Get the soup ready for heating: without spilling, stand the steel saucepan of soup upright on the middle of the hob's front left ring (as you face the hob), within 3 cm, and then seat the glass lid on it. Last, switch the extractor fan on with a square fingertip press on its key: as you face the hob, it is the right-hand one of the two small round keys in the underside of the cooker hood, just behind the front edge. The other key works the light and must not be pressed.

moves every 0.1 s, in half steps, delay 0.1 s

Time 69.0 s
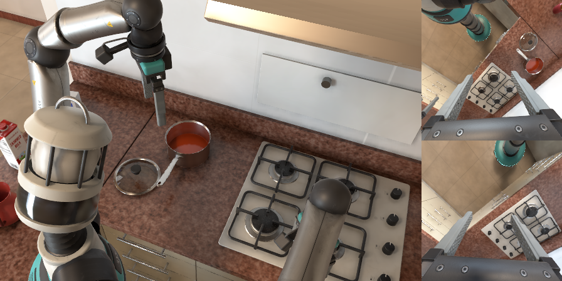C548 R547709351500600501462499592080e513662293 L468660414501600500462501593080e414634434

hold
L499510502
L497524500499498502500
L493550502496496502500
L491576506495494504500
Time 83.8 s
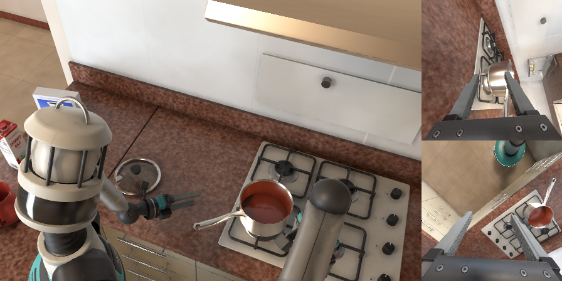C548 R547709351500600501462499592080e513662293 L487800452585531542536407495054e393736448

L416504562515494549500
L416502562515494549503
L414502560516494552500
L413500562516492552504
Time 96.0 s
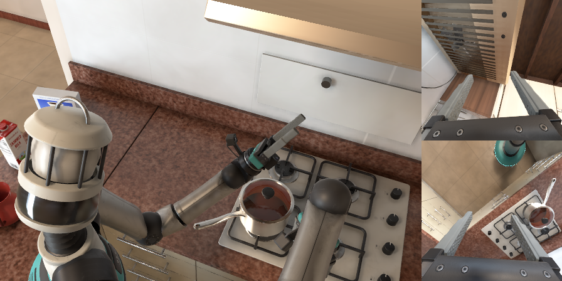C548 R547709351500600501462499592080e513662293 L551679425558418507461465415079e457754396

L499500502e491504528
Le490502530
Le491502528
L499486494499502492500e507494518
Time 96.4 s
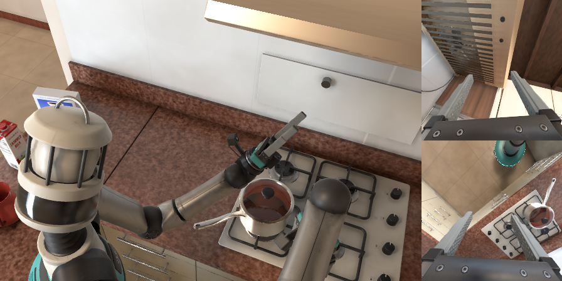C548 R547709351500600501462499592080e513662293 L551679425556417507460466415079e458754401

L495450486495506474500
L495434484493508467500
L496448485495508474500
L496472492496504485500
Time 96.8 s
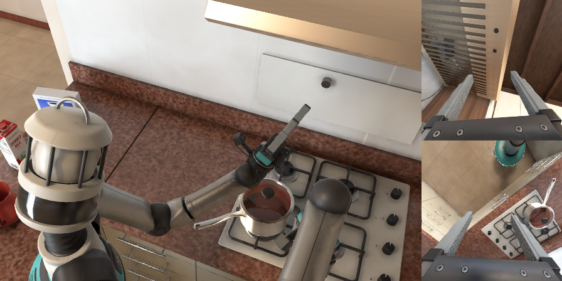C548 R547709351500600501462499592080e513662293 L550669422541409508451471418079e463749400

L496488499498502493500
hold
hold
L504492498501500498500
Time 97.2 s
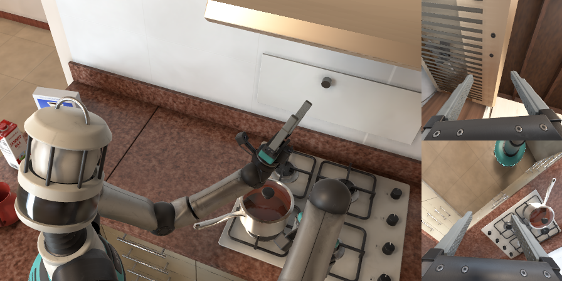C548 R547709351500600501462499592080e513662293 L549666422536407508448472419079e467746399

L508478496502500497500
L513454492503498492500
L518436489502498487500
L524420485504498485500
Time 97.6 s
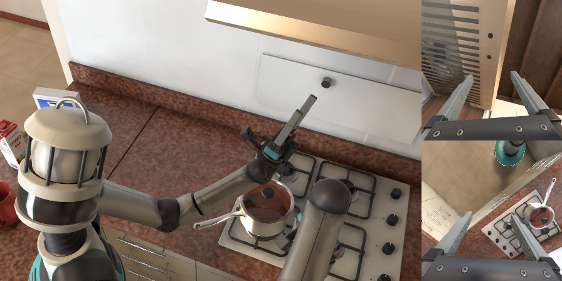C548 R547709351500600501462499592080e513662293 L551659420532406507447476418079e470743400

L525412484505496484500
L524410485503496482500
L522414487504498485500
L518424496503498490500
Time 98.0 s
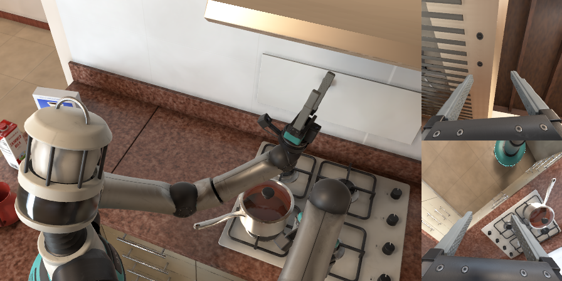C548 R547709351500600501462499592080e513662293 L557641417519402505447485417079e481725400

L512438504502500494500
L508456506500500497500
L505472506
L503486502
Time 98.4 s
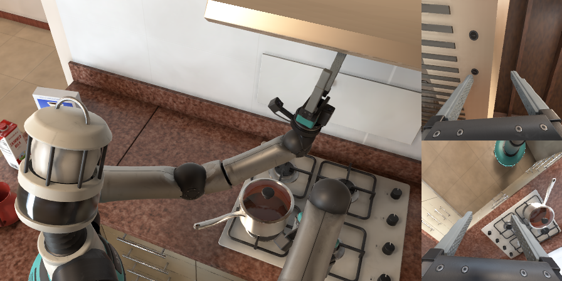C548 R547709351500600501462499592080e513662293 L559629417515401504446489416079e486709402

hold
hold
hold
hold
L500498497
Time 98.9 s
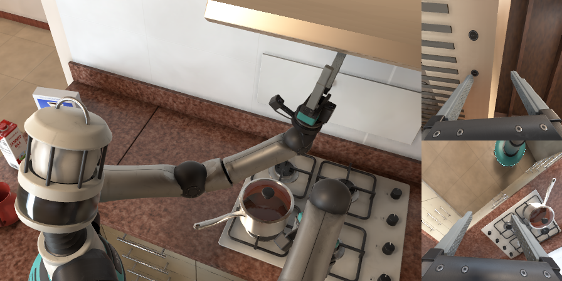C548 R547709351500600501462499592080e513662293 L559627417515401504446489416079e487707402

L501494496
L501490496
L500488497
L500488500
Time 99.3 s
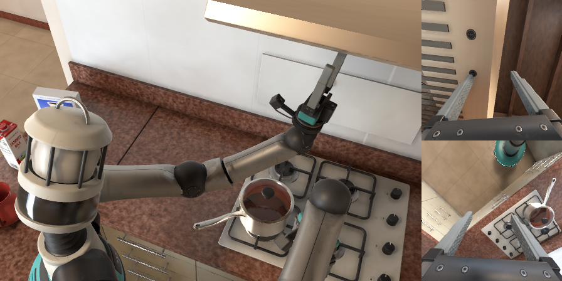C548 R547709351500600501462499592080e513662293 L559626416515401504446489416079e487706402

L500488500
L500488500
L500488500
L500488500
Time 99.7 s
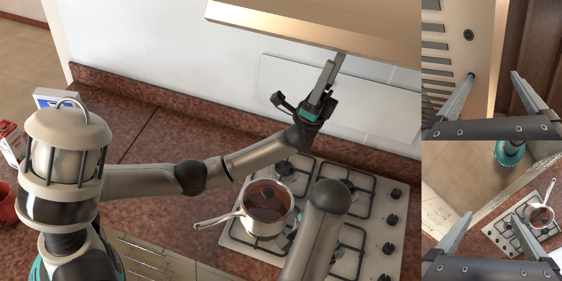C548 R547709351500600501462499592080e513662293 L559624416515401504446488416078e487705402

L500500500
hold
hold
hold
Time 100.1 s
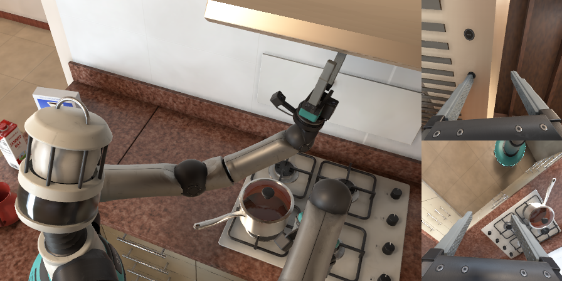C548 R547709351500600501462499592080e513662293 L559624416515401504446488416079e487705402

hold
hold
L498508499
L496520499
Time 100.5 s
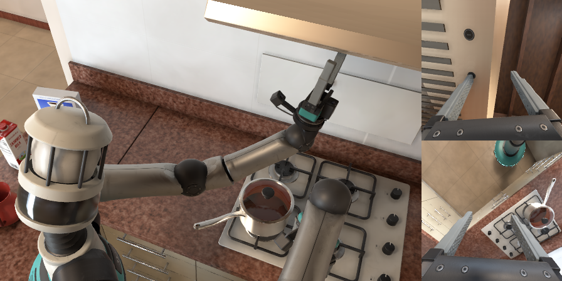C548 R547709351500600501462499592080e513662293 L559624416515401504446488416079e487705402

L491540498
L482554494
L462558487
L440552482e462604487
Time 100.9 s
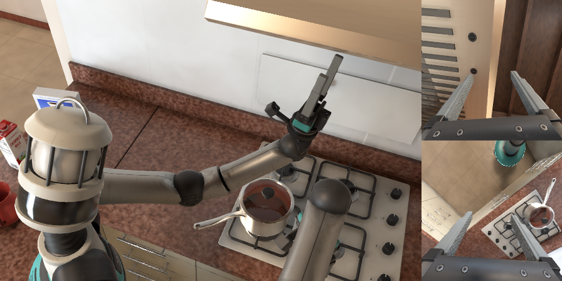C548 R547709351500600501462499592080e513662293 L556633416515401504446488416079e485714401

L425544480e453602492
L421538478
L429532481501502498500
L440526482
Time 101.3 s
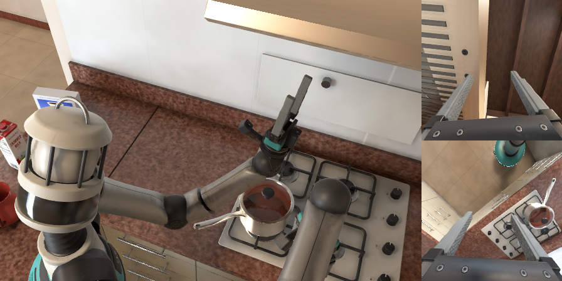C548 R547709351500600501462499592080e513662293 L541643412516401504447488416079e476735397

L458518489
L474510495
L488504499
hold
